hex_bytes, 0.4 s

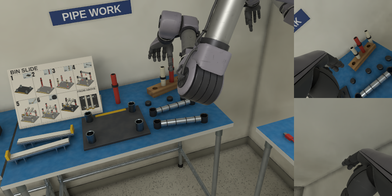R 536 408 1331, 21 98 -1, 24 -4 97, 96, tips 15 -12 123, 26 105 124, 5 106 125, -16 106 122, -40 102 103. L 42 412 931, 0 100 0, 28 0 -96, 96, tips 15 12 123, 26 -105 124, 5 -106 125, -16 -106 122, -40 -102 103. Base. Camera 1558, -5 53 85, 100 9 0

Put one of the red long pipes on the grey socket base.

80080080080080080000080080080080080080080080080080080080080080080080080080080080080000080080080080080080080080080080080080080080080089A727851
